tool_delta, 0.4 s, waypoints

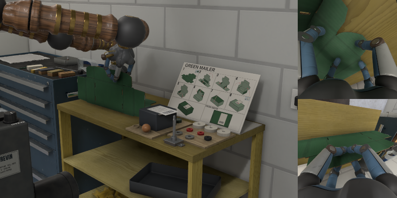R -159 406 1833, -26 91 34, 2 -34 94, 1, tips 0 -10 177, 11 1 174, -1 11 178, -11 2 176. L -169 551 2027, 0 100 0, -73 0 69, 76, tips 0 45 180, 97 0 178, -1 -50 179, -75 0 179. Base. Camera 573, 0 27 96, 100 0 0

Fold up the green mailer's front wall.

R481519505516516510499t497526481i479502486m500458463r534498473 L501500507500500500492t500496499i500499500m504504502r500500500 B500500500
